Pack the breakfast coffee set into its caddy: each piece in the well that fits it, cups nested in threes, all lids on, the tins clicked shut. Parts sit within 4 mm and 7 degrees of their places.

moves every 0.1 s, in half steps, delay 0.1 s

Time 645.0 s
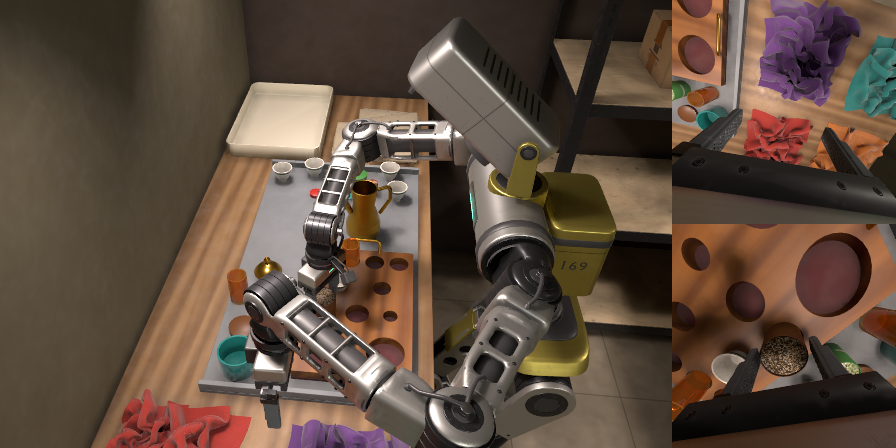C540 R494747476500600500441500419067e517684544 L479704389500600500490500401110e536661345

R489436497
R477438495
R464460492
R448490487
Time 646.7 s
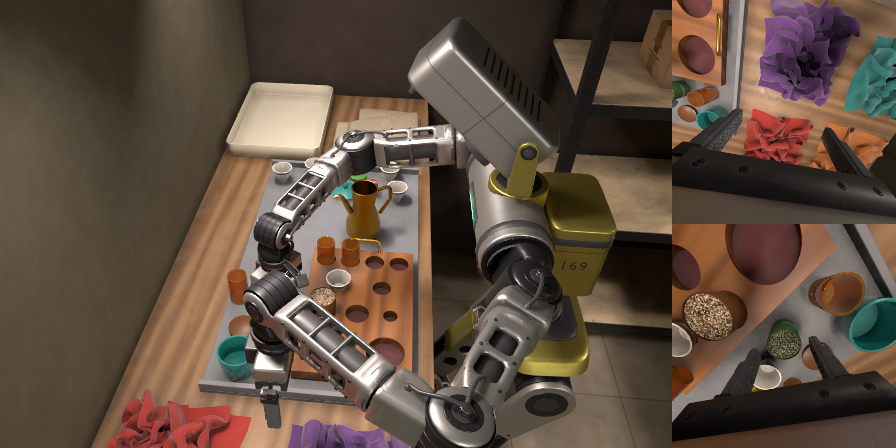C540 R470745470500600500441500419067e513682528 L479704389500600500490500401110e536661345

R500538500
R498536501
R500526500
R500514500
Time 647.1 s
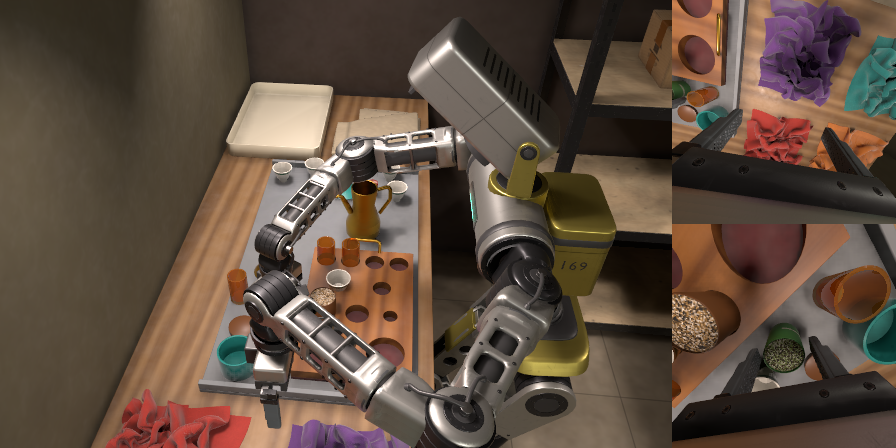C540 R470752470500600500441500419067e513685526 L479704389500600500490500401110e536661345

hold
hold
R500500500500500500473
hold
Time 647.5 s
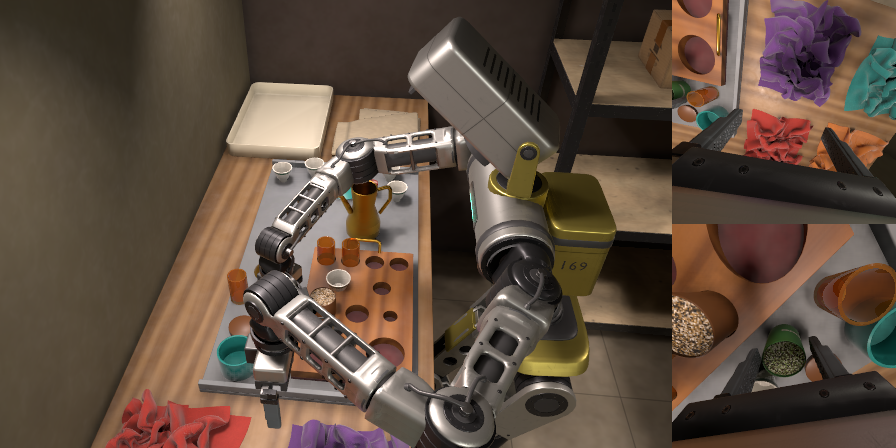C540 R470753470500600500441500419067e513686526 L479704389500600500490500401110e536661345

hold
hold
R500496500
R500480500
R502460499
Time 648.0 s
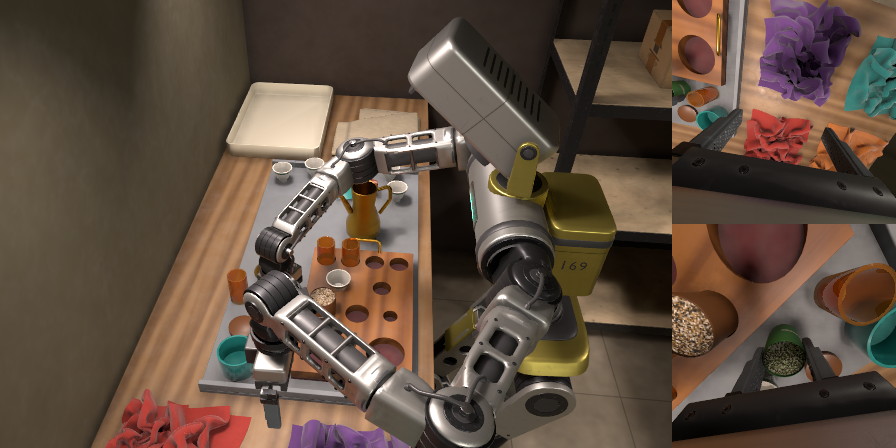C540 R470753470500600500441500419050e513686526 L479704389500600500490500401110e536661345

R508434500
R520412502
R539410504
R559422507
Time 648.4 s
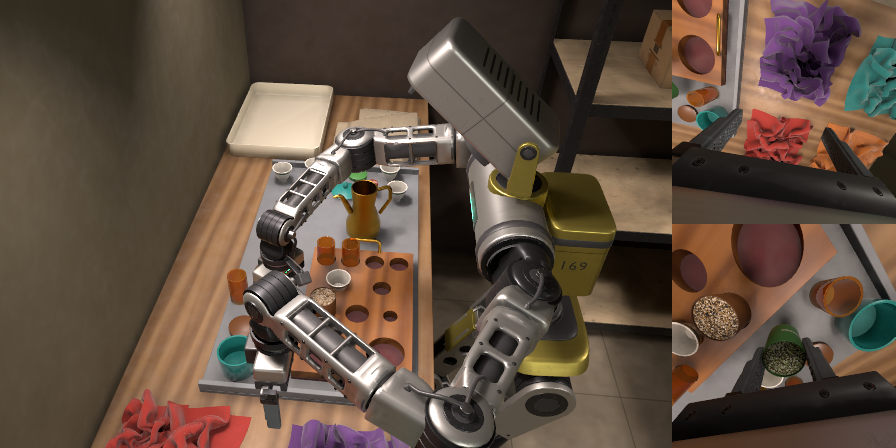C540 R472739470499600500441500419050e513679530 L479704389500600500490500401110e536661345

R578444507
R591466509
R599490509
R602508510
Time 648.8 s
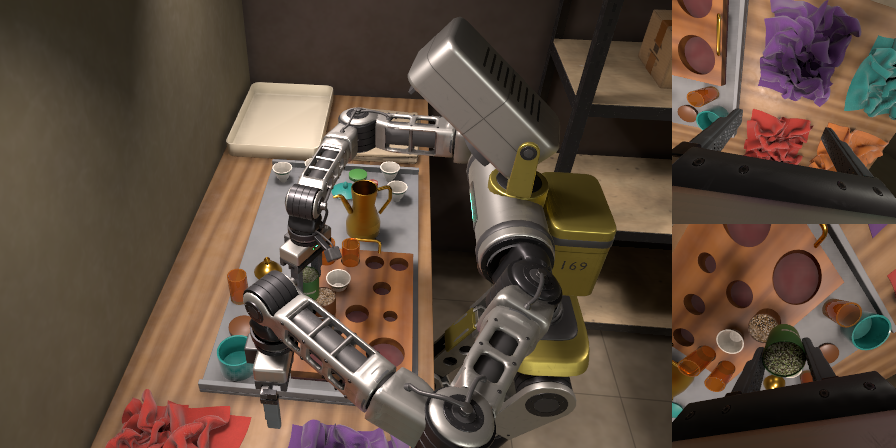C540 R489727471499600500441499419050e514673539 L479704389500600500490500401110e536661345

R595532508
R582552508e509522520
R556566505
R532566502
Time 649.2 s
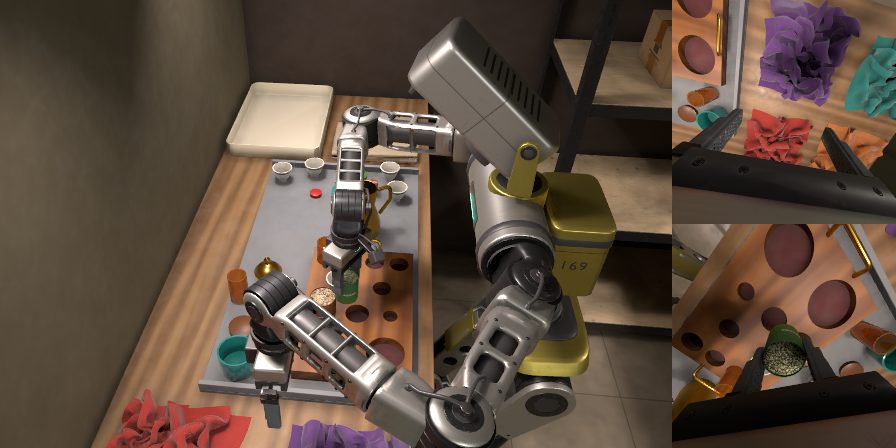C540 R509732473499600500441500419050e516676545 L479704389500600500490500401110e536661345

R513552500499500498500
R504534499
R500516500
hold
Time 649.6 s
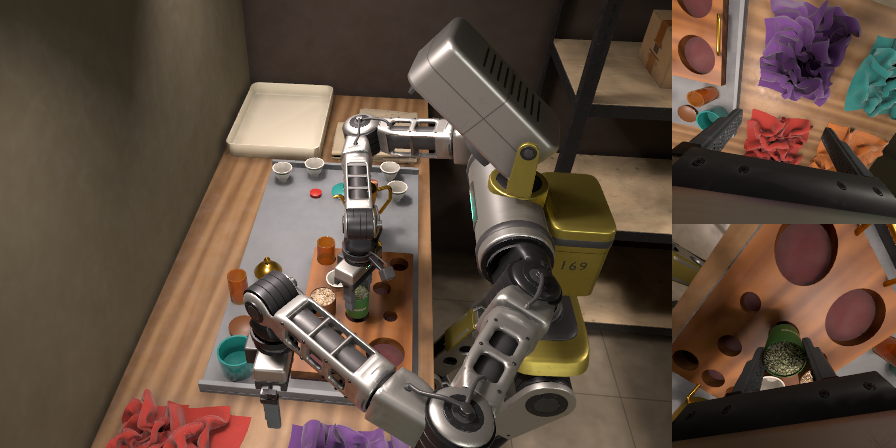C540 R513744474500600500441500419050e517683545 L479704389500600500490500401110e536661345

R500500500
hold
R500502500
R500514500
R500526500
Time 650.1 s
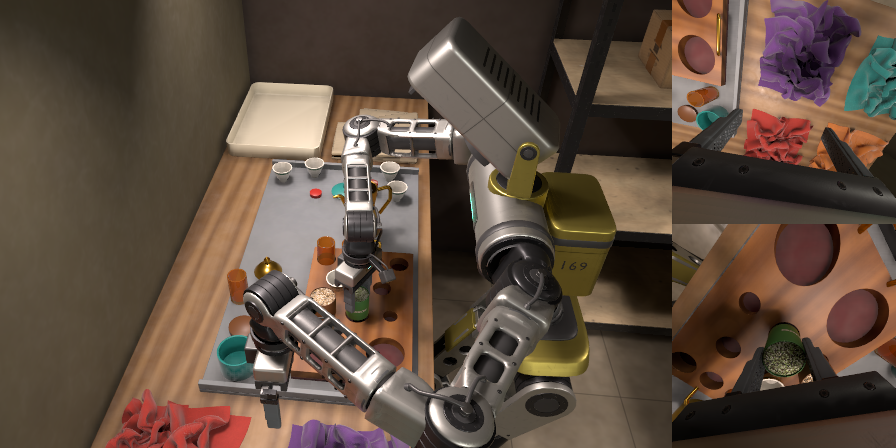C540 R513745474500600500441500419050e517683545 L479704389500600500490500401110e536661345

R500530500
R500524500
R500514500
hold
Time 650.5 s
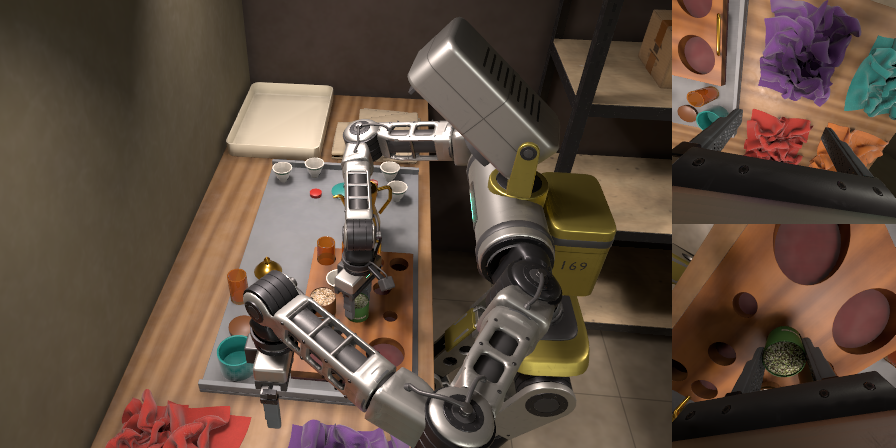C540 R513751474500600500441500419050e518686545 L479704389500600500490500401110e536661345

hold
hold
R500498500500500500511
hold
R500500500
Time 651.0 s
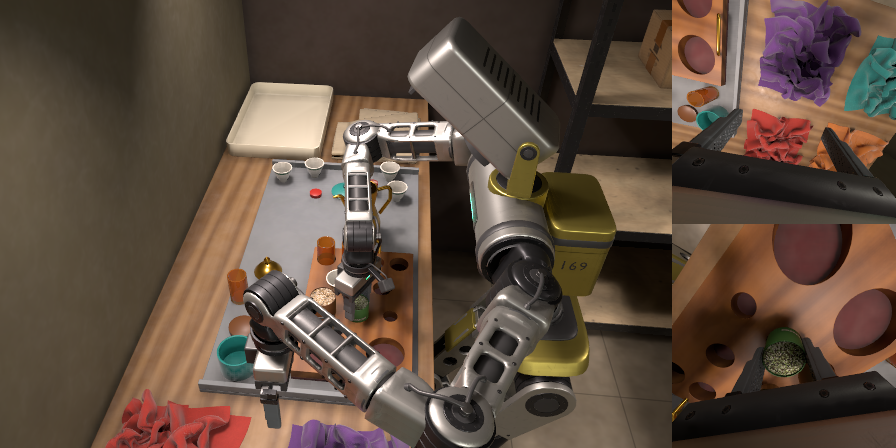C540 R513751474500600500441500419054e518686545 L479704389500600500490500401110e536661345

hold
R500490500
R500468500
R497440497
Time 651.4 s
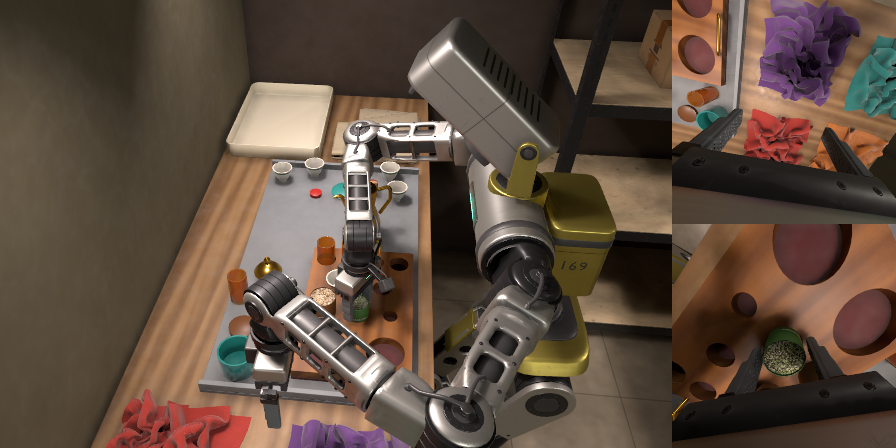C540 R513750474500600500441500419061e518686545 L479704389500600500490500401110e536661345

R492416496500502500500
R484410488499506498500
R471424482499510496500
R453454471497516497500
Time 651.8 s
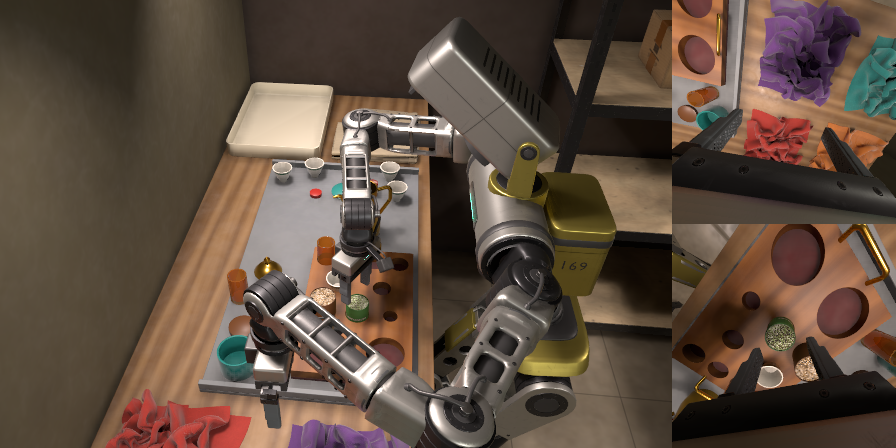C540 R511734472500600499439500421061e516678545 L479704389500600500490500401110e536661345

R435488460496522495500
R421508449494528494500
R413514443494530494500
R408514441492532496500
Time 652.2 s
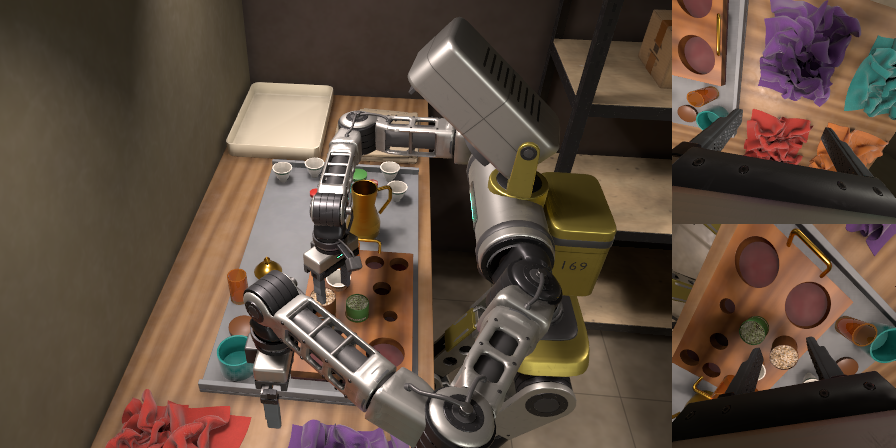C540 R498729464504600496427500432061e513676536 L479704389500600500490500401110e536661345

R408518441492532496500
R414524445493530498500
R424530451493526498500
R442532464494520500500
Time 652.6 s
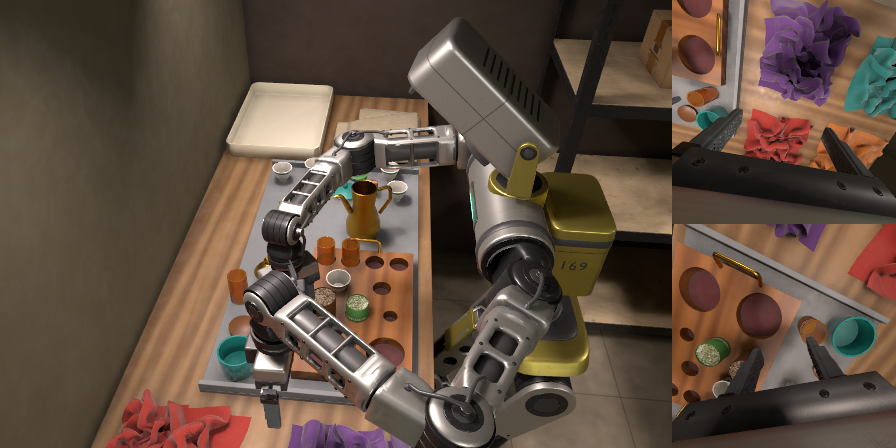C540 R478732451507599490413501451061e512678519 L479704389500600500490500401110e536661345

R467532481496512501500
R485524492
hold
hold
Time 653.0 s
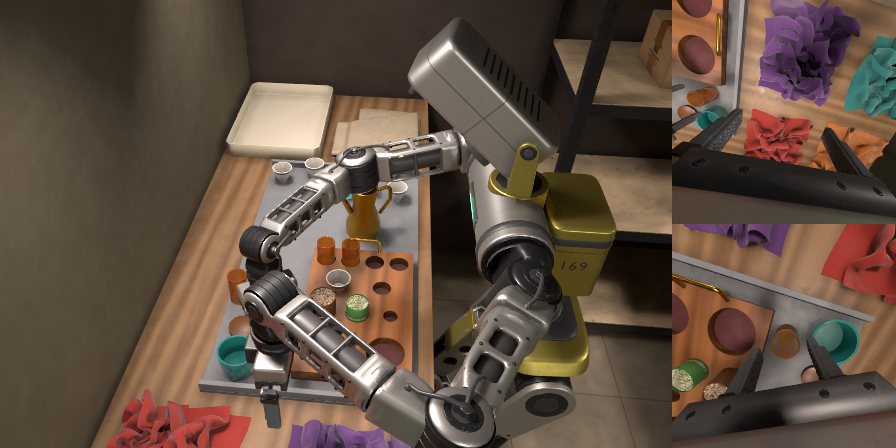C540 R470738446507599486409500459061e513681509 L479704389500600500490500401110e536661345

hold
R500520500
R500538500
R500540500
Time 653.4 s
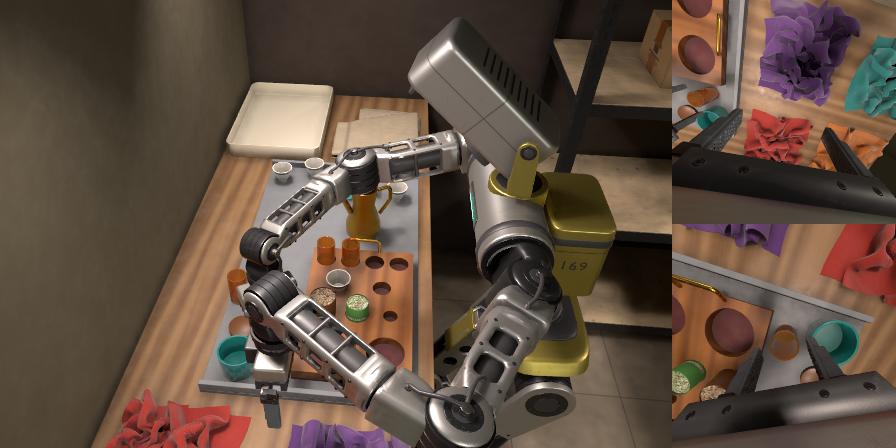C540 R470740446506599486409500459061e513682509 L479704389500600500490500401110e536661345

R498530501
R500516500
R500504500
hold
